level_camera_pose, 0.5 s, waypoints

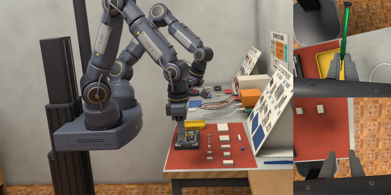R 81 392 1113, 0 100 1, -16 1 -99, 24. L 152 371 1578, -38 90 21, 46 -1 89, 7. Base. Camera 1286, -2 22 98, 100 10 0
R520598528500600501484501401024 L538593644462590521546499589007 B500500500

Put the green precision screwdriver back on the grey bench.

R520599527500600500484500401024 L538596654494598518594500535006
